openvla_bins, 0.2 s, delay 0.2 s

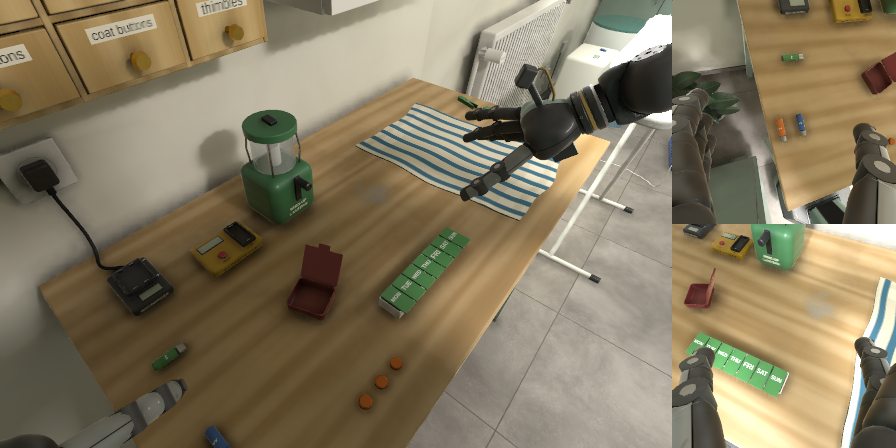R 216 -100 576, -73 31 61, 26 -70 66, 126, tips 0 -76 145, 23 100 131, 0 74 147, -23 100 131. L -206 182 294, -13 22 97, 85 -48 22, 126, tips 0 76 145, 23 -74 147, 0 -74 147, -23 -74 147. Camera 511, 0 -71 -70

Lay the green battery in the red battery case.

113 135 124 129 125 124 242 128 133 128 128 128 128 128 122 128 128 128 128 128 128 128 128 128 128 255 128 128 128 128 128 128 128 128 128 128 128 128
